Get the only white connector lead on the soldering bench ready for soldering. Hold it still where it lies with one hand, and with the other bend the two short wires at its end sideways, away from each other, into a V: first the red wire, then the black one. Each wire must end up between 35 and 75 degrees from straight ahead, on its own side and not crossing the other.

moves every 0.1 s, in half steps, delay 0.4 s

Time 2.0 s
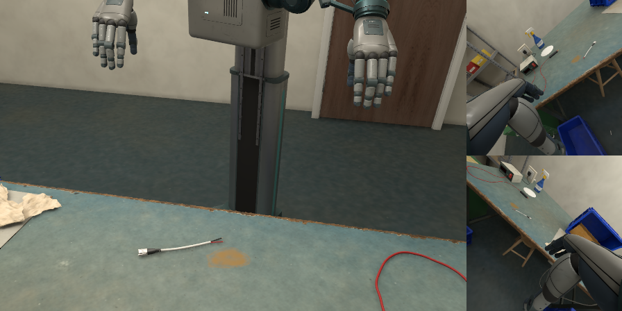C530 R443566470500600500491500400093t515490622i521603619m504605623r487605619l472601598e419479568 L562569433500600500509500600093t515510622i521397619m504395623r487394619l472398598e519473508

hold
Rt507504501i500503499m500501500
Rt534523501i501509496m500510498r500504498
Rt556553489i503523487m500522492r498514493l497504497
Rt551578469i505529479m500531485r497523486l494509493
Rt515587455i504526478m501530482r496529478l491515487
Rt488565462m501519486r497520483l492515485
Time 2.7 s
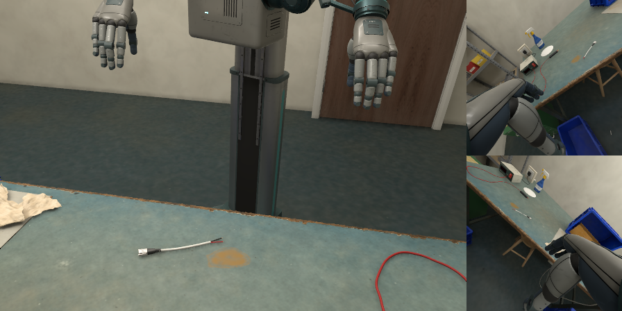C530 R443566470500600500491500400093t519492623i521605618m504606623r487606619l472601598e419479568 L562569433500600500509500600093t515510622i521397619m504395623r487394619l472398598e519473508

Rt478536479i501506493m500512489
Rt487511495r499505494
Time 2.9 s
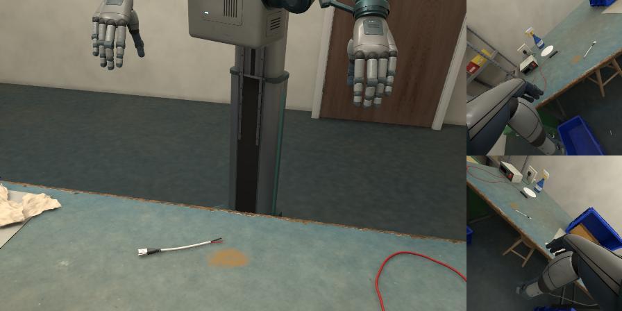C530 R443566470500600500491500400088t549511623i522614615m504615621r487610617l471602598e419479568 L562569433500600500509500600093t515510622i521397619m504395623r487394619l472398598e519473508

Rt492505499i500501498m500504495
Ri500500499l499500500 Lt507496501i500497499m500499500
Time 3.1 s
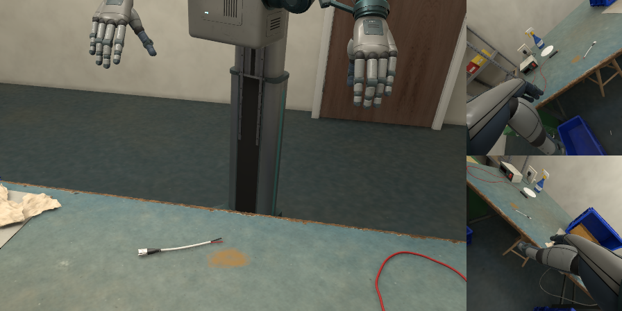C530 R443566470500600500491500400043t578581586i526637597m504641607r484633602l464614589e419479568 L562569433500600500509500600093t515510622i521397619m504395623r487394619l472398598e519473508

Lt534477501i501491496m500490498r500496499
Lt556447489i503477487m500481494r498486493l497496497
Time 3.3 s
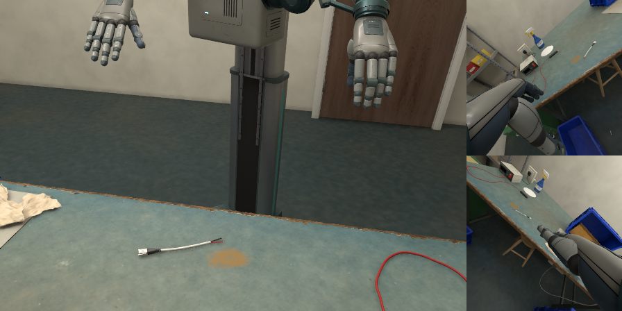C530 R443566470500600500491500400028t564599576i526640593m505645602r483638597l461619583e419479568 L562569433500600500509500600093t515510622i521397619m504395623r487394619l472398598e519473508

Lt551422469i505471479m500465482r497476485l494491493
Ri500500501 Lt515413455i504474478m500470481r496471477l491485487
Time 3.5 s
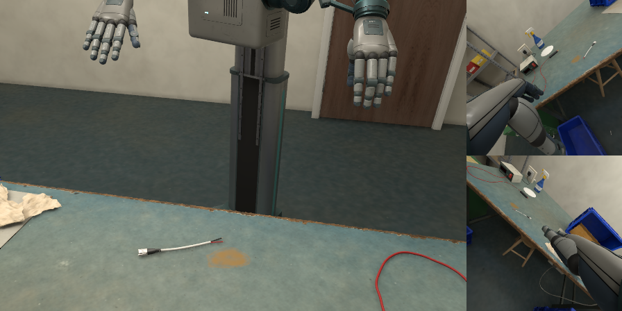C530 R443566470500600500491500400027t559602575i527640593m504649598r483640594l461621581e419479568 L562569433500600500509500600093t515510622i521397619m504395623r487394619l472398598e519473508

Lt486434461r497478481l491485485
Ri501500500 Lt480466480i501497497m501491492r498493493l495494494
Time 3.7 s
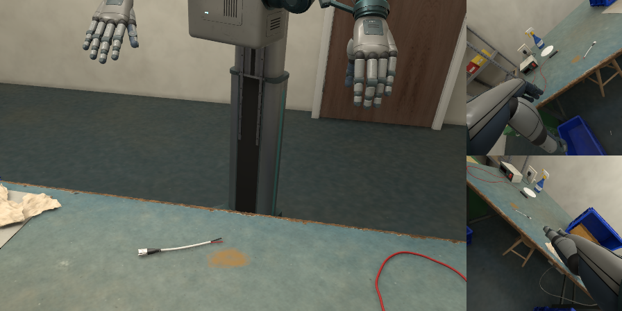C530 R443566470500600500491500400026t556604575i526640592m504649597r483641593l460620581e419479568 L562569433500600500509500600093t526504624i521393618m504392623r487393619l472398598e519473508

Lt488490496i501503503m501497497r499498498l498498498
Ri500500499 Lt497504507i501510510m500518514r500507507
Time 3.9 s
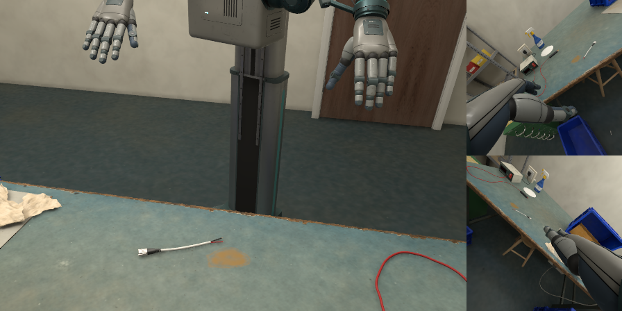C530 R443566470500600500491500400026t556604575i526640592m504649597r483641593l460620581e419479568 L562569433500600500509500600073t571463613i524375607m504374616r486381613l469394596e519473508

Lt490511513i502513511m500575520r503551523l502522515
Lt482517516i502522516m501607488r507597503l511562515
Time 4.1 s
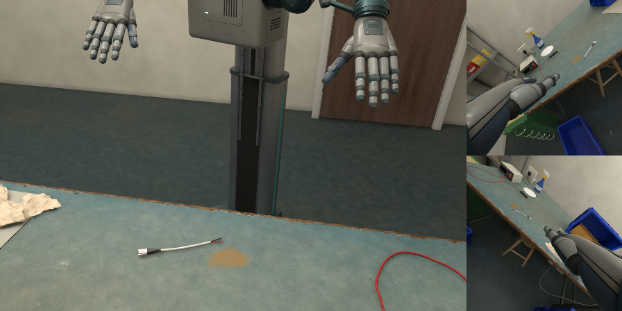C530 R443566470500600500491500400026t556604575i526640593m504649597r483641593l460620581e419479568 L562569433500600500509500600035t572409581i526362595m504357604r484363598l463384586e519473508

Lt475517511i502518512m501591458r508597472l517581490
Ri500500501 Lr507561450l515565468
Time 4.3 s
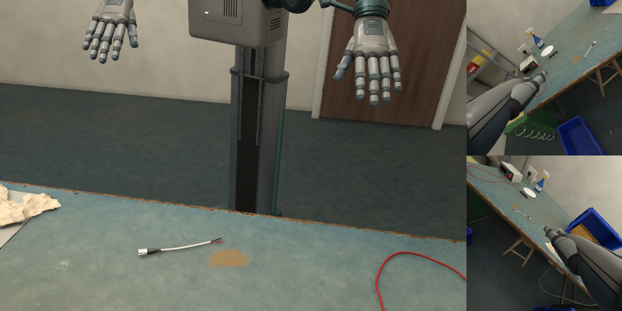C530 R443566470500600500491500400026t556604575i527640592m504649597r483641593l460620581e419479568 L562569433500600500509500600025t561399576i527364597m505354601r483362597l461382584e519473508

Lt490505501i500506503r503521464l511530469
Lt497503501m500503491r500504489l506507485
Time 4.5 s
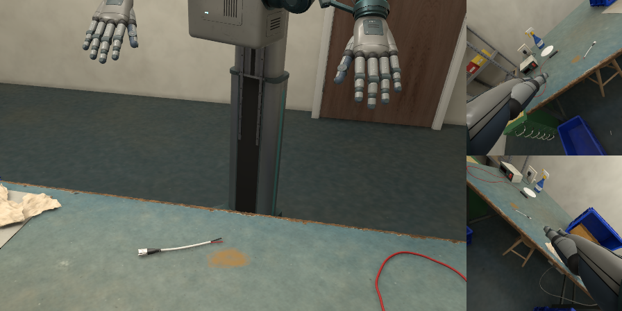C530 R443566470500600500491500400026t556604575i527640592m504649597r483641593l460620581e419479568 L562569433500600500509500600014t558404583i528370603m504379619r483375608l461386589e519473508

Lt500502501m500501496r500501494l503502493
R500504500 L500502500r500501497l501501497
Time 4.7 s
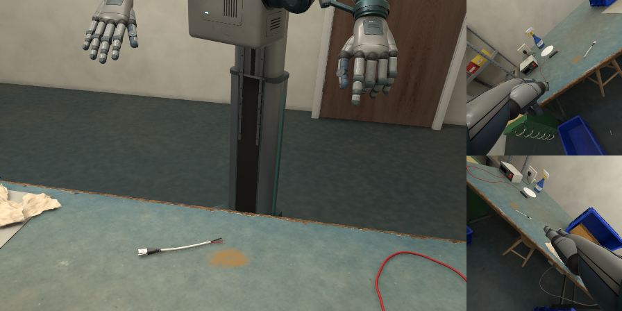C530 R443566470500600500491500400026t556604575i527640592m504649597r483641593l460620581e419479568 L562569433500600500509500600000t538417594i529386614m505465590r490463596l472455593e519473508

R500510500i500500499e500510500 L500510500t500501500l502500497e500510500
R500522500e500524502 L500522500t500501500r500500498l501500498e500524500
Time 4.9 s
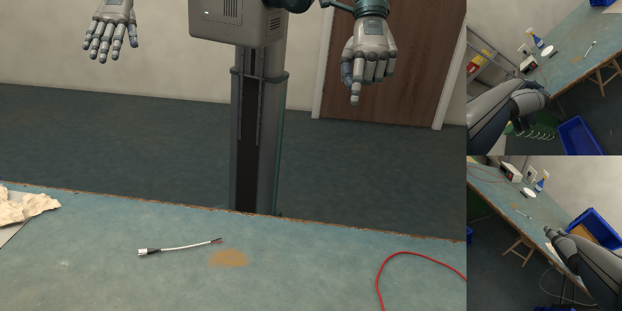C530 R443566470500600500491500400026t556604575i527640593m504649597r483641593l460620581e419479568 L562569433500600500509500600000t533420594i529389615m505470577r492473573l480470571e519473508

R500532500e500534502 L500532500e500534502
R500540500e500540500 L500540500l501500498e500540500
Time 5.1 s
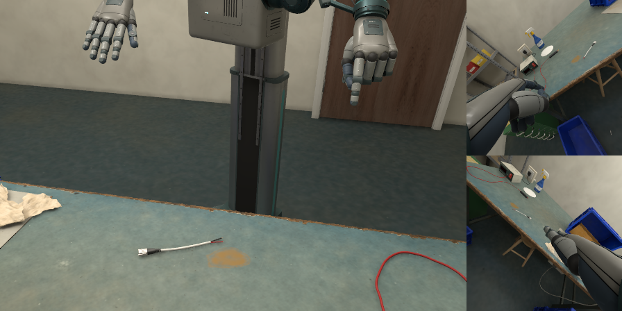C530 R443566470500600500491500400026t556604575i527640593m504649597r483641593l460620581e419479568 L562569433500600500509500600000t532421594i529390616m505471575r492473573l480471570e519473508

R500548500i500500501e502542496 L500550500e502542496
R500554500e504542494 L500554500l501500498e504544492
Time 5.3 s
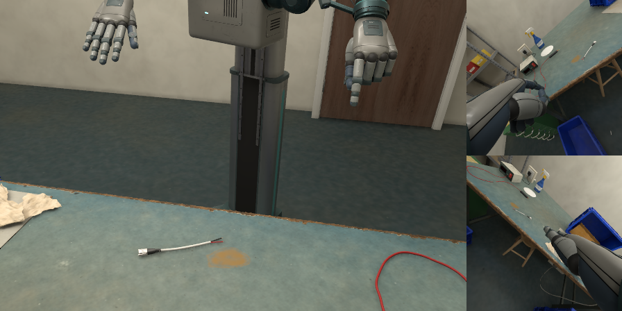C530 R443568470500600500491500400026t556604575i527640592m504649597r483641593l460620581e419482568 L562571433500600500509500600000t533422595i529390616m505471574r492474570l481472567e519475508

R500548500i500500501e502540498 L500546500e502542496
R500542500e500542500 L500544500e500542500
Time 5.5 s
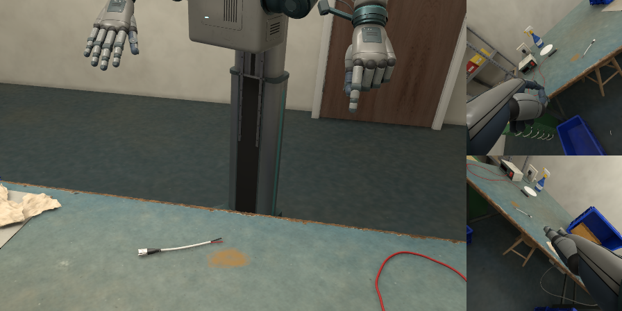C530 R443571470500600500491500400026t556604575i527640592m504649597r483641593l460620581e419484568 L562574433500600500509500600000t533422595i529390616m505471574r492474569l481472566e519477508

R500538500i500500499e500542502 L500540500e500542500
R500540500i500501499e500542500 L500540500e500542500
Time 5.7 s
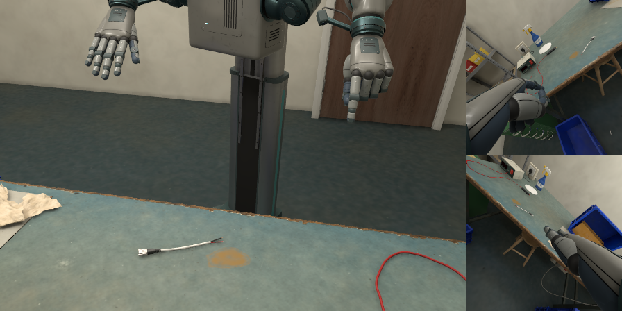C530 R443578470500600500491500400026t556604575i527640592m504649597r483641593l460620581e419490567 L562581433500600500509500600000t533422595i529390616m505471574r492474568l481472565e520484507

R500544500e500542500 L500542500e500542500
R500540500e498542500 L500540500e500542502
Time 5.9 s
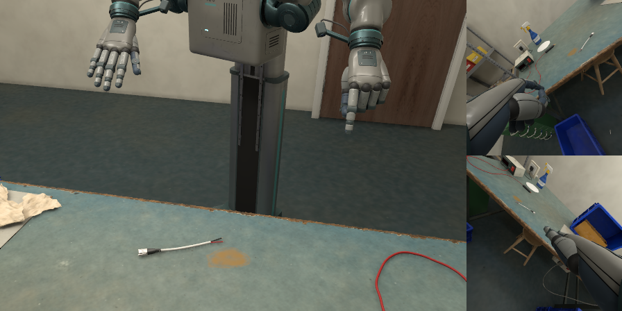C530 R443582470500600500491500400026t556604575i527640593m504649597r483641593l460620581e419493567 L562585433500600500509500600000t533422595i529390616m505471574r492474568l481472564e520487507

R500542500e500542500 L500542500e500542500
R500542500e500542500 L500542500e500542500
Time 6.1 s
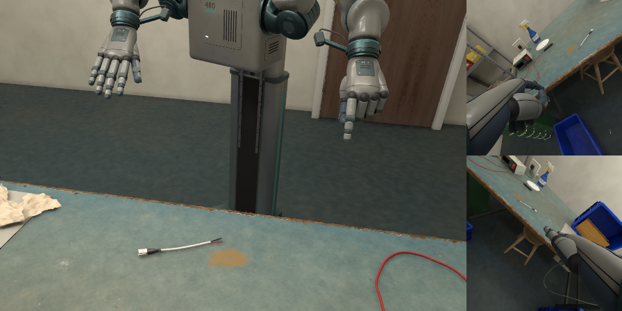C530 R443587470500600500491500400026t556604575i527640593m504649597r483641593l460620581e419500567 L562591433500600500509500600000t533422595i529390616m505471574r492474568l481472564e520494507

R500542500i500499500e500542500 L500542500e500542500
R500540500e500542500 L500540500e500542500
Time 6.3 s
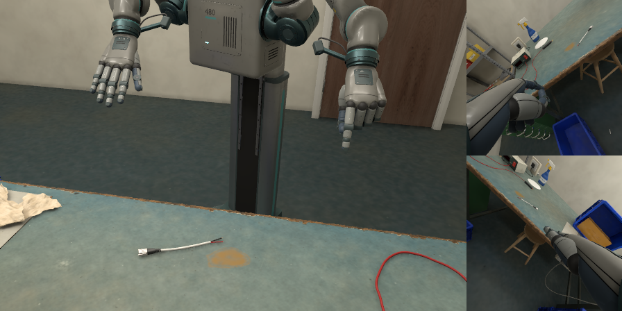C530 R443591470500600500491500400026t556604575i527641592m504649597r483641593l460620581e419502567 L562594433500600500509500600000t533422595i529390616m505471574r492474568l481472564e520496507

R500540500e500540502 L500540500e500542500
R500540500e500540500 L500540500e500542500
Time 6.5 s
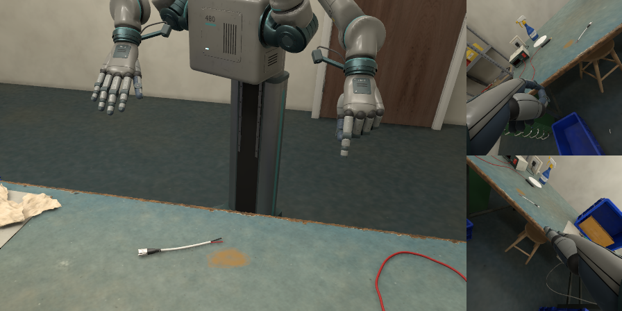C530 R443596470500600500491500400026t556604575i527641592m504649597r483641593l460620581e419509567 L562600433500600500509500600000t533422595i529390616m505471574r492474568l481472564e520503507

R500542500i500500501e500542500 L500542500e500542500
R500542500e500542500 L500542500e500542500
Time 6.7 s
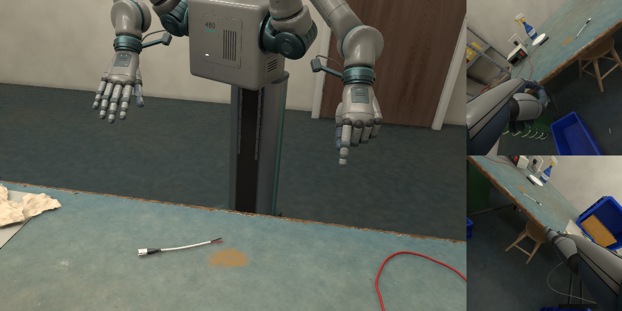C530 R443600470500600500491500400026t556604575i527640592m504649597r483641593l460620581e419511567 L562603433500600500509500600000t533422595i529390616m505471574r492474568l481472564e520505507

R500538500i500501500e498542502 L500538500e500540502
R500536500e498542502 L500536500e498540502
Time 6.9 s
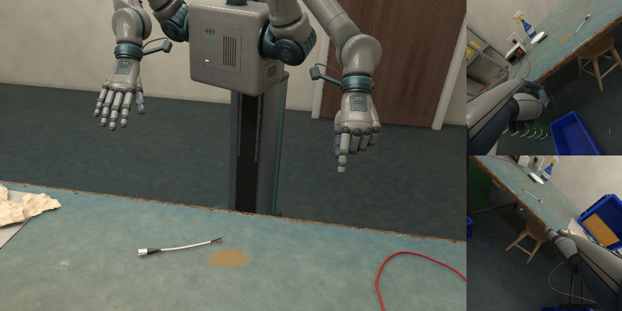C530 R443605470500600500491500400026t556604575i527640592m504649597r483641593l460620581e419518567 L562609433500600500509500600000t533422595i529390616m505471574r492474568l481472564e520512507

R500532500e498540504 L500532500e496540504
R500524500e498534506 L500524500e496534506
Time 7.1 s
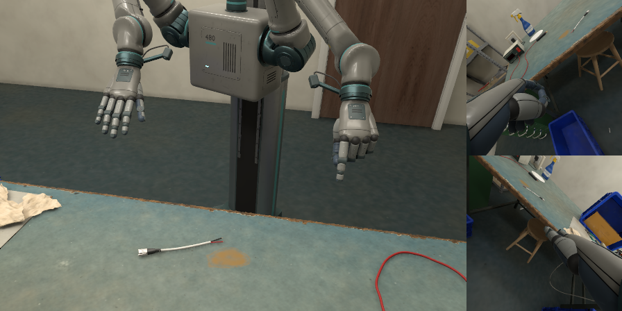C530 R443609470500600500491500400026t556604575i527640592m504649597r483641593l460620581e419520567 L562612433500600500509500600000t533422595i529390616m505471574r492474568l481472564e520514507

R500512500i500500499e498520504 L500512500e498518504
hold
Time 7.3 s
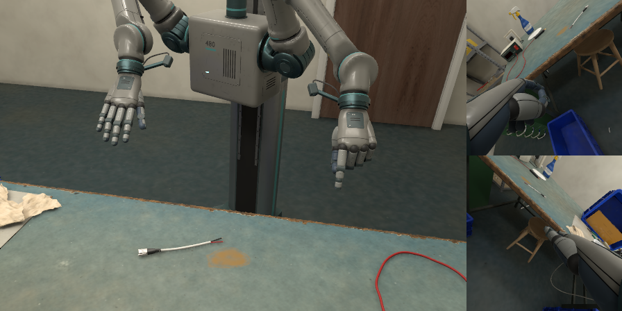C530 R443614470500600500491500400026t556604575i527640592m504649597r483641593l460620581e419527567 L562618433500600500509500600000t533422595i529390616m505471574r492474568l481472564e520521507

hold
R500502500
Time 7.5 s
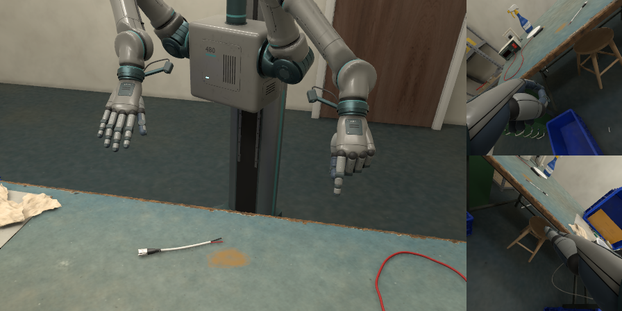C530 R443618470500600500491500400026t556604575i527641592m504649597r483641593l460620581e419531568 L562621433500600500509500600000t533422595i529390616m505471574r492474568l481472564e519525508

hold
hold
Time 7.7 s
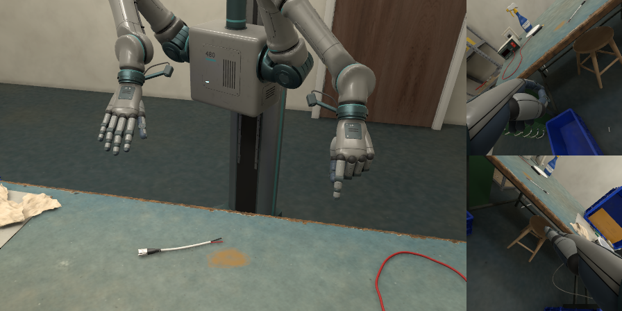C530 R443618470500600500491500400026t556604575i527641592m504649597r483641593l460620581e419532568 L562622433500600500509500600000t533422595i529390616m505471574r492474568l481472564e519526508

R504490492498498500500 L496492496500504500500
R509478479496498500500 L489480489498510502500
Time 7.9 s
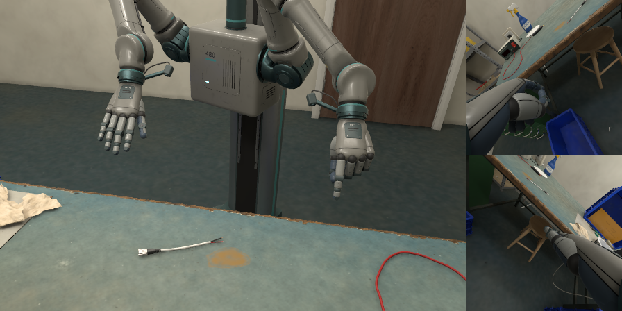C530 R443618470500600500491500400026t556604575i527641591m504649597r483641593l460620581e419532568 L562622433500600500509500600000t533422595i529390616m505471574r492474568l481472564e519525508

R519466453492496500500 L477464475496518504500
R528460432490492499500 L466454462494526504500
R535466420488492497500 L457456453494530504500
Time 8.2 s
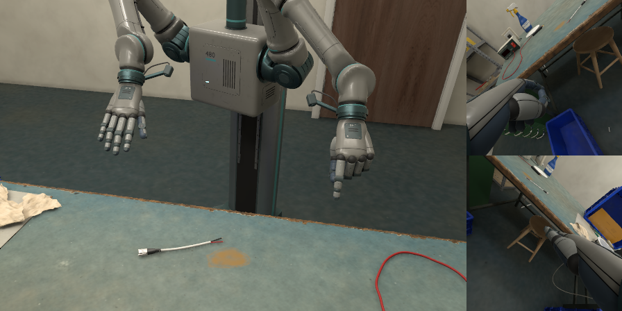C530 R443619470500600500491500400026t556604575i527641591m504649597r483641593l460620581e419532568 L562622433500600500509500600000t533422595i529390616m505471574r492474568l481472564e519525508

R535476414486492497500e515520443 L453462449494530504500
R537488410486492497500e518526435 L451470447494530506500
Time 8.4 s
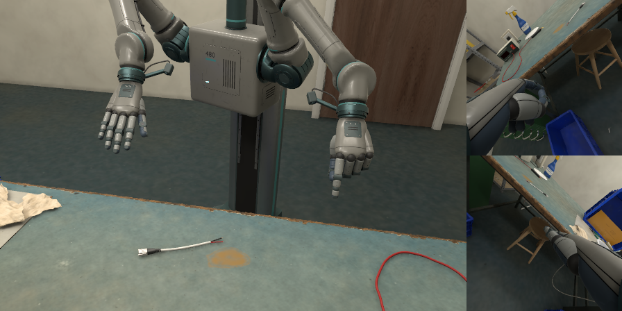C530 R444616468500600499492499400026t556604575i527641591m504649597r483641593l460620581e419532568 L561620432500600499512501599000t533422595i529390616m505471574r492474568l481472564e519525509

R537498410486492497500e524530433 L449478445494530506500
R537506410486492499500e528534432 L447486443494530506500e510512465
